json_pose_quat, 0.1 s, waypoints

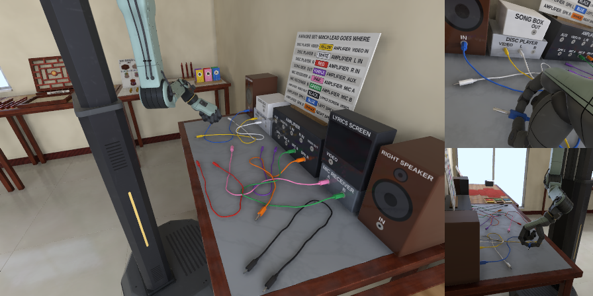R 411 209 836, 24 17 -96, 57 -82 0, 1, tips 22 41 128, 27 67 130, 8 54 76, -13 52 67. Base. Camera -145 -803 1310, 45 75 -49, 84 -54 -6
{"arm": {"position": [0.411, 0.209, 0.836], "rotation": [0.046, -0.943, -0.296, -0.142], "gripper": 0.001, "thumb": [0.022, 0.041, 0.128], "index": [0.027, 0.067, 0.130], "middle": [0.008, 0.054, 0.076], "ring": [-0.013, 0.052, 0.067]}, "base": [0.000, 0.000, 0.000]}

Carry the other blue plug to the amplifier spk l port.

{"arm": {"position": [0.429, 0.097, 0.869], "rotation": [0.017, -0.980, -0.137, -0.146], "gripper": 0.000, "thumb": [0.026, 0.060, 0.118], "index": [0.028, 0.050, 0.119], "ring": [-0.013, 0.052, 0.068]}, "base": [0.000, 0.000, 0.001]}
